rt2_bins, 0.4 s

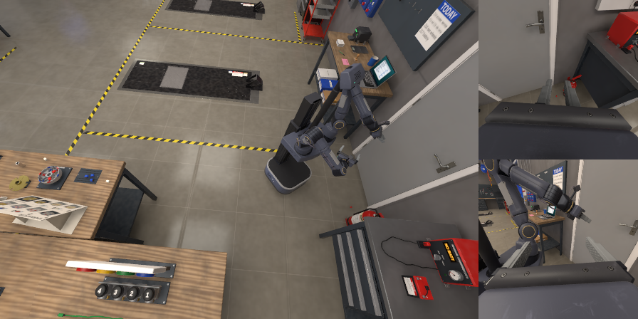R 342 -60 1185, -31 95 -7, 94 32 9, 110. L 397 296 1150, 74 42 -53, 50 -87 0, 24. Base. Camera 476 -1177 2279, -39 30 -87, 53 85 6

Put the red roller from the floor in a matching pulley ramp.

0 129 128 128 128 128 128 0 129 128 128 128 129 128 199 216 167 133
